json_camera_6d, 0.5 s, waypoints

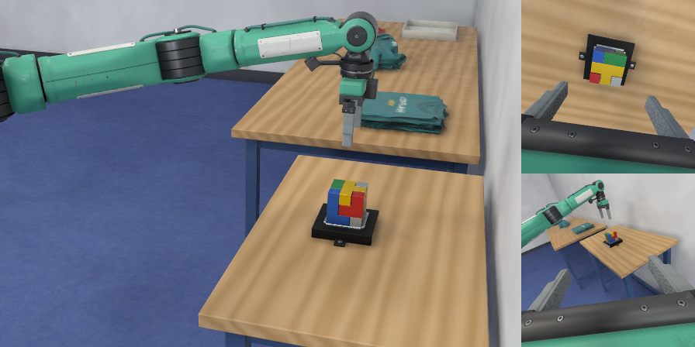R -375 42 830, 69 -15 71, 71 36 -61, 110. L 191 -89 1441, -1 91 40, 27 -39 88, 110. Base. Camera 1560, 1 -92 -40
{"right": {"position": [-0.375, 0.042, 0.830], "rotation": [0.166, -0.919, -0.358, 0.706, 0.365, -0.607], "gripper": 0.110}, "left": {"position": [0.191, -0.089, 1.441], "rotation": [-0.964, -0.120, 0.238, 0.266, -0.385, 0.884], "gripper": 0.110}, "base": [0.000, 0.000, 0.000]}

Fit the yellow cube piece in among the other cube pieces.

{"done": true}
